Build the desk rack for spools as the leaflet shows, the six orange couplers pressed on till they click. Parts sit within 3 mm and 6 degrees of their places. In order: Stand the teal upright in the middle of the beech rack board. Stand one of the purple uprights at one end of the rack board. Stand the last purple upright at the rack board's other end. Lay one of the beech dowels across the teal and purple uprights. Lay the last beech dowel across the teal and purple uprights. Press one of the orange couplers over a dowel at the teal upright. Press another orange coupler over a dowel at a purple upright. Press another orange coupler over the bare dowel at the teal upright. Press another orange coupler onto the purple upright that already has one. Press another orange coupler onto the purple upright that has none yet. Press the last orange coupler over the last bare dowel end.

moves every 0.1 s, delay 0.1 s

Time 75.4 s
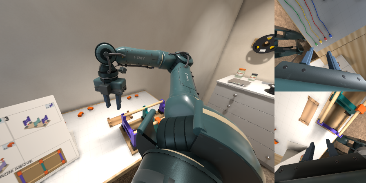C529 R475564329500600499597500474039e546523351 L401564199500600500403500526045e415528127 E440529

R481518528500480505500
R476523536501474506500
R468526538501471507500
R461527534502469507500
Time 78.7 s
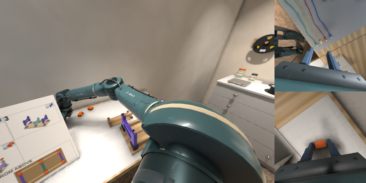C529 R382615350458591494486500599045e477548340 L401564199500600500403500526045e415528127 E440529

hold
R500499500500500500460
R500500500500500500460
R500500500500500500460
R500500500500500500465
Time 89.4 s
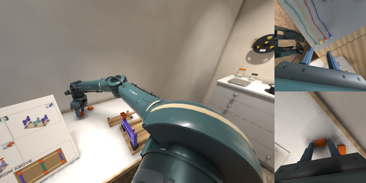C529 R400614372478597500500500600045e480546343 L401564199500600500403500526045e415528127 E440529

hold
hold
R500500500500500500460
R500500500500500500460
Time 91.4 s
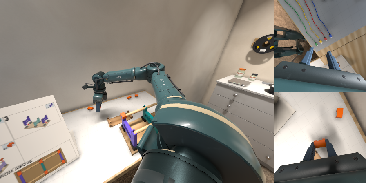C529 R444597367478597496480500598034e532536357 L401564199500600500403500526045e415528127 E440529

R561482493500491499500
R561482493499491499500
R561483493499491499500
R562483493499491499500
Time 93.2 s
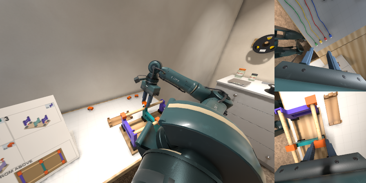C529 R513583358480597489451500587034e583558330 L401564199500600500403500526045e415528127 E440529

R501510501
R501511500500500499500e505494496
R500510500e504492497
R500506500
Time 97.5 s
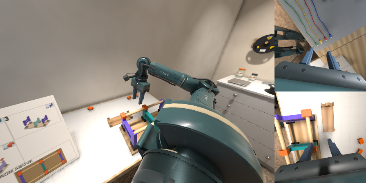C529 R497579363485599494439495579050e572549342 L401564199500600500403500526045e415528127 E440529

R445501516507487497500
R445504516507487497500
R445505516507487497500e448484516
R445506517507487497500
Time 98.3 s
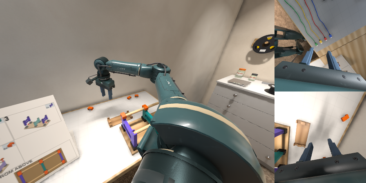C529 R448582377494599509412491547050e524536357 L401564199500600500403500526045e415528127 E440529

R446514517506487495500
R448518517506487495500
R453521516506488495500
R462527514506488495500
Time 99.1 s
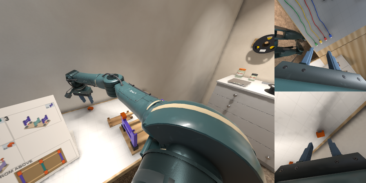C529 R411600387503597523401499513050e475544339 L401564199500600500403500526045e415528127 E440529

hold
R501501501500499500500
hold
hold
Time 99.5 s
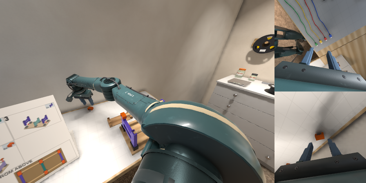C529 R410604388503597524401500512050e474547338 L401564199500600500403500526045e415528127 E440529

hold
hold
R500507501
R500515501500501500500
R500520501
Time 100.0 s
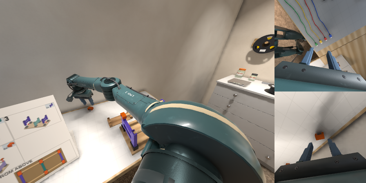C529 R410606389503597524401500512050e473548337 L401564199500600500403500526045e415528127 E440529

R500521501500501500495
R500517500
R500512500
R500506500
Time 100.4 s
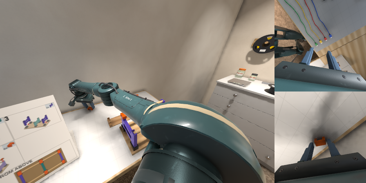C529 R410614389503597524401500513045e472552336 L401564199500600500403500526045e415528127 E440529

hold
hold
R500500500500500500460
R500500500500500500460
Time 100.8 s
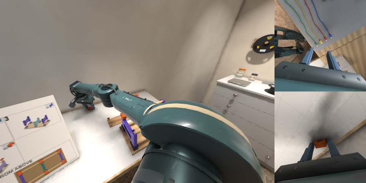C529 R410615389503597524401500513043e471553335 L401564199500600500403500526045e415528127 E440529

R500500500500500500461
hold
hold
hold
R503490497
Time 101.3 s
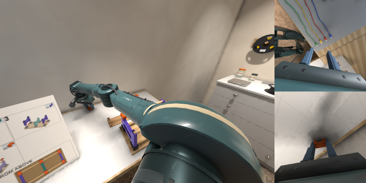C529 R410615389503597524401500513034e471553335 L401564199500600500403500526045e415528127 E440529

R508480492499501501500
R516476486498505502500
R521477481498508502500
R525476477497509502500e539480522
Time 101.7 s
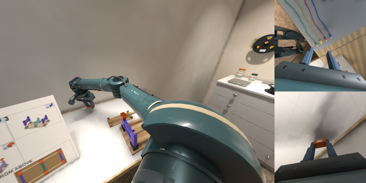C529 R417606383502597523402498519034e486545347 L401564199500600500403500526045e415528127 E440529

R531474471496511502500
R537471465495513503500
R539470463495514503500
R540470463495515502500
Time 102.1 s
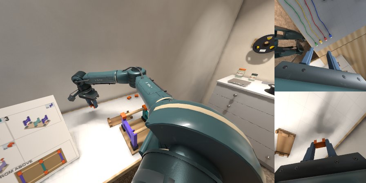C529 R432594369501599517407495537034e506538355 L401564199500600500403500526045e415528127 E440529

R539472463495514502500
R539473463495514502500
R540472462495514501500
R540472462495514501500e534494500
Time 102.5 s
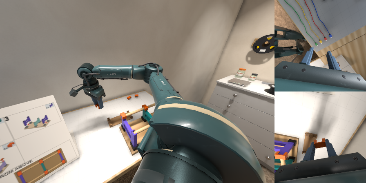C529 R447583355501599511416495554034e519536357 L401564199500600500403500526045e415528127 E440529

R540472463495514501500e532493498
R540472462495514501500
R538474463495514500500
R535476467495513500500
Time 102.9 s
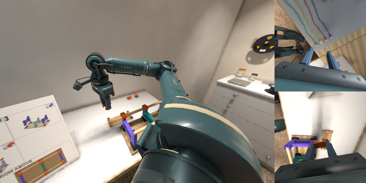C529 R467570337500600504431497572034e536534356 L401564199500600500403500526045e415528127 E440529

R527481475496510500500
R517487483497506500500
R507494492
R502498498
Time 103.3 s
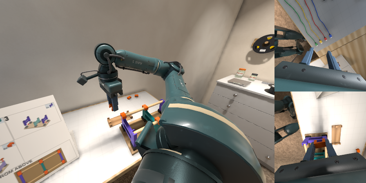C529 R475564329500600501438499579034e541534355 L401564199500600500403500526045e415528127 E440529

hold
hold
B500499499
B502497491
B505493478
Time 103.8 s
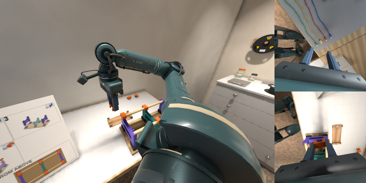C529 R476564329500600500438500579034e541534355 L401564199500600500403500526045e415528127 E440529

B508488464
B510484452
B512481442
B514478434
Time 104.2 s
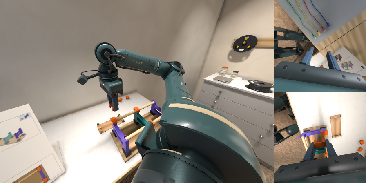C529 R476564329500600500438500579034e538534354 L401564199500600500403500526045e417528124 E440529

B515476428
B515475427
B515476429
B514478433
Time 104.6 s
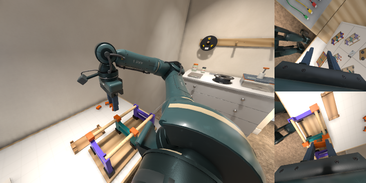C529 R476564329500600500438500579034e541534355 L401564199500600500403500526045e415528127 E440529

B512480440
B510483449
B508488462
B505492476
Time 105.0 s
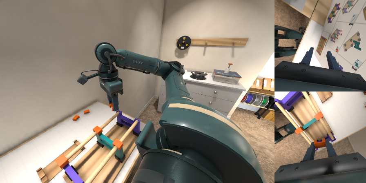C529 R476564329500600500438500579034e541534354 L401564199500600500403500526045e414528127 E440529

B502497490
hold
hold
hold
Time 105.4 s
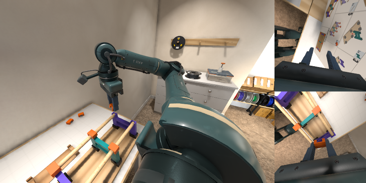C529 R476564329500600500438500579034e541534355 L401564199500600500403500526045e415528127 E440529

hold
R498502491501498499500
R495503479502496499500
R492506466503494498500
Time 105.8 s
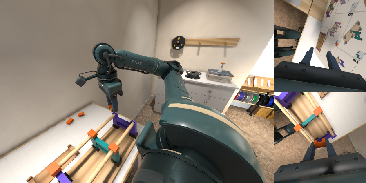C529 R475565325501600502436499577034e538532355 L401564199500600500403500526045e415528127 E440529

R490509456504492497500
R489510451504490497500
R489511449504490497500e444477491
R489511449504490496500e439476485
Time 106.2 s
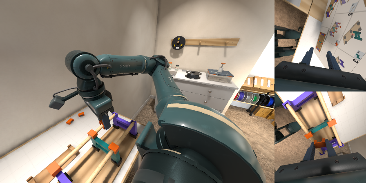C529 R471568307504600508427497569034e523527355 L401564199500600500403500526045e415528127 E440529

R489511448504490496500e434479478
R488512447504490496500e432483471
R488514449503491496500e435487463
R489516452503491495500e441492461
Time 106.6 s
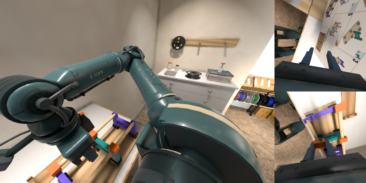C529 R466574284509598517418498557034e495517346 L401564199500600500403500526045e415528127 E440529

R491518458503492496500
R493518472501495498500
R496516486
R499509496
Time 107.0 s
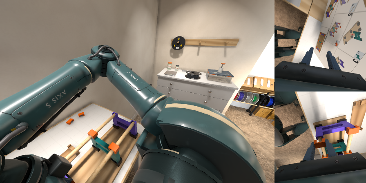C529 R462582269512597521413500549034e473517329 L401564199500600500403500526045e415528127 E440529

hold
hold
hold
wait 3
R500504501501500500500
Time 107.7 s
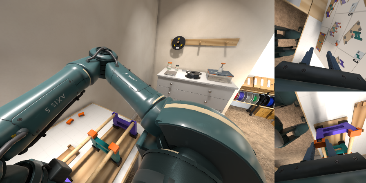C529 R462583269512597521413500549034e472517329 L401564199500600500403500526045e415528127 E440529

R500509503
R500511503
R500510501
R500506500
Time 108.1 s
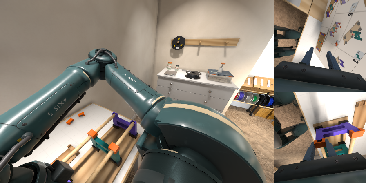C529 R462586270512597521413500549034e472519329 L401564199500600500403500526045e415528127 E440529

hold
hold
hold
R500503500
R500506500
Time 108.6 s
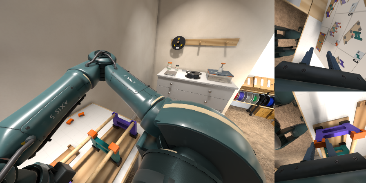C529 R462588270512597522413500549034e471520329 L401564199500600500403500526045e415528127 E440529

R501508500
R501509500
R501513500
R501516500
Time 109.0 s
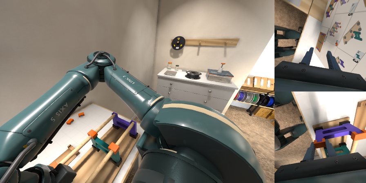C529 R462589270512597522413499549034e470521329 L401564199500600500403500526045e414528127 E440529

hold
R501516501
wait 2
R501512501
R501508501
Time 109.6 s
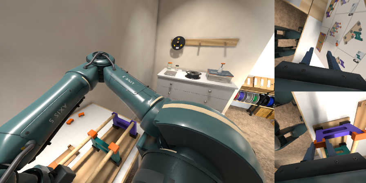C529 R462589270512597523413499549034e470521329 L401564199500600500403500526045e414528127 E440529

R500504501
R500500501
R500498500
R500496500
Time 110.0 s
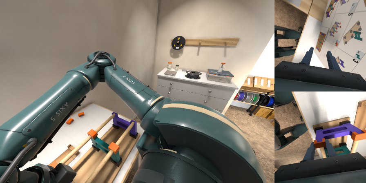C529 R462588270512597522413500549034e471521329 L401564199500600500403500526045e415528127 E440529

hold
hold
hold
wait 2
R500502500
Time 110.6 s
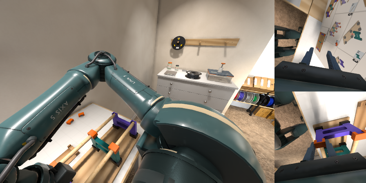C529 R462588270512597521413500549034e471520330 L401564199500600500403500526045e415528127 E440529

R500504500500500500511
R500503500
hold
hold
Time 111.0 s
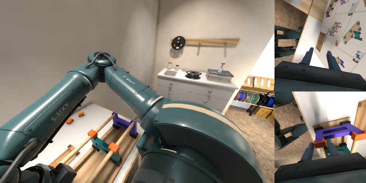C529 R462589270512597521413500549045e471521330 L401564199500600500403500526045e415528127 E440529

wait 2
R500489500500501501500
R498477502500503503500
R489468513500508506500
R479466525500513509505e530483518
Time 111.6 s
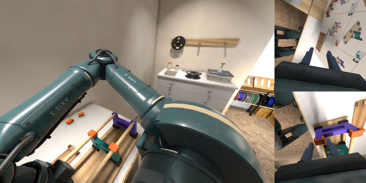C529 R462584270510597521414498551045e473518330 L401564199500600500403500526045e415528127 E440529

R470477537499515510500e533492522
R465491544499516511500
R462502548499517511500
R463508547498516511500
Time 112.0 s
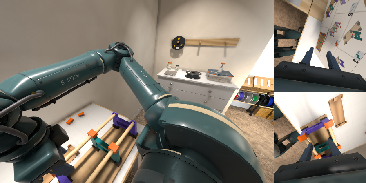C529 R448574287499598518430486570050e489517342 L401564199500600500403500526045e415528127 E440529

R463513547497516511500
R463515546497516511500
R463517546497516511500e513515511
R464518545496516511500
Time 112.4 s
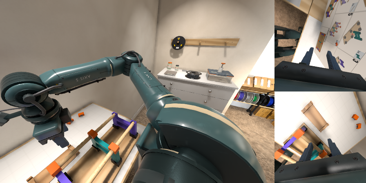C529 R432579307487598515453481586050e496524349 L401564199500600500403500526045e415528127 E440529

R464518545495516511500
R463519545495516511500
R463520544494516510500
R463521544493516510500
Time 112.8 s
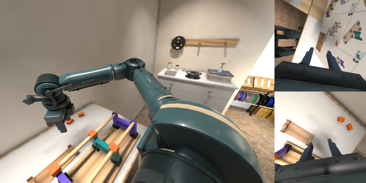C529 R416586327475596512478483596050e497532351 L401564199500600500403500526045e415528127 E440529

R464521544493515510500
R464521543493515510500e491516498
R465522541493515510500e488516496
R468522536493513509500
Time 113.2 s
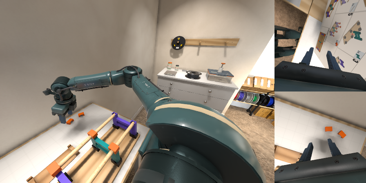C529 R400595347464593508503493600050e493540350 L401564199500600500403500526045e415528127 E440529

R477521525495509506500
R487517513498504503500
R494509505499501502500
R498503501
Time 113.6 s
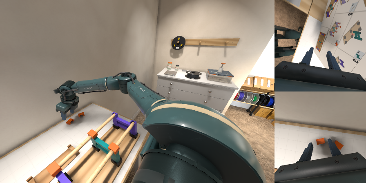C529 R392603357459591506514500599050e489545349 L401564199500600500403500526045e415528127 E440529

R499501499
hold
hold
hold
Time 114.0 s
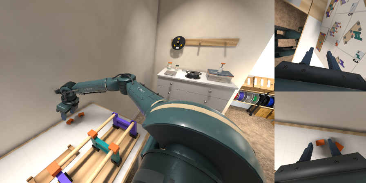C529 R392603357458591506515500599050e489546349 L401564199500600500403500526045e415528127 E440529

hold
hold
hold
R500500499
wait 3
R499507499
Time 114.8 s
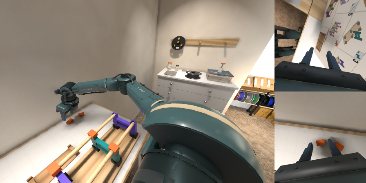C529 R392603356458591506514500599050e489546349 L401564199500600500403500526045e415528127 E440529

R498515497
R499521497
R499521498500500500495
R500518499
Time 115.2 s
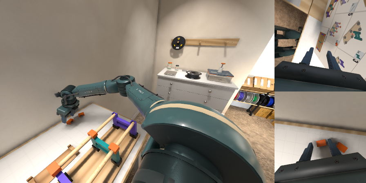C529 R391609355458591506514500599050e488548348 L401564199500600500403500526045e415528127 E440529

R500512500
R500506500
hold
hold
